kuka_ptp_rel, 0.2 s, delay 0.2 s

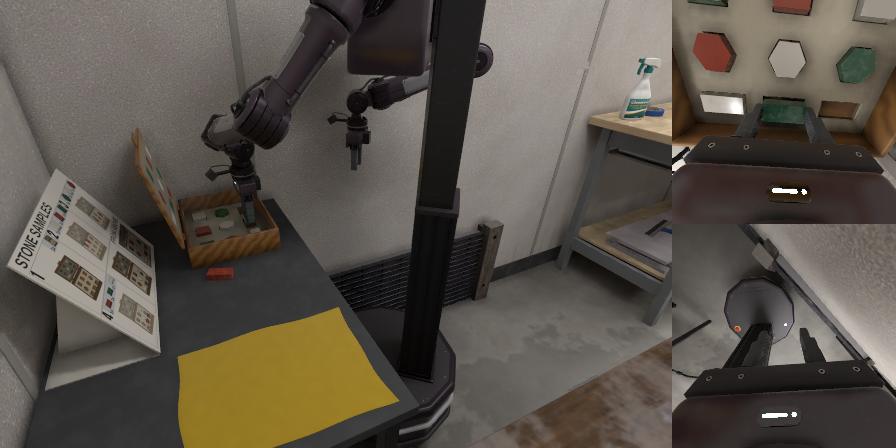R joints -55 12 -9 129 1 -74 14, 174 -197 917, 0 0 -100, 0 -100 0, 44. L joints 33 23 -60 71 -67 -47 154, 429 113 848, 1 0 -100, 65 -76 0, 59. Torso joints 930. Base. Camera -116 992 1393, 25 -83 -50, -96 -29 -1

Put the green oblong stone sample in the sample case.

L: PTP_REL {A1 -0.10, A2 -0.35, A3 -0.42, A4 -1.07, A5 1.31, A6 0.28, A7 -1.10}
L: GRIP(53.2)
